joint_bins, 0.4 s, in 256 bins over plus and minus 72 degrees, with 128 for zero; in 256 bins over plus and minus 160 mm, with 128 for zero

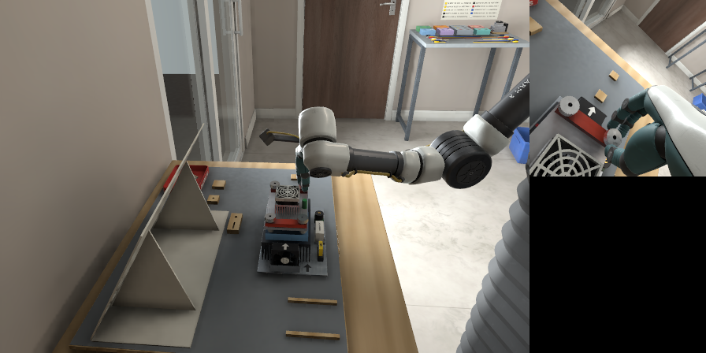R joints 28 8 75 -31 -108 91, 473 -395 952, 0 0 -100, -24 -97 0, 15, tips 14 31 124, 24 62 125, 6 61 124, -10 42 56, -22 42 51. Torso joints 453. Base. Camera 728 378 1466, -17 -84 -52, -98 21 -2

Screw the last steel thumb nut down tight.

115 131 148 134 144 94 52 125 116 131 129 135 129 128 134 129 128 127 128 128 128 128 128 128 128 128
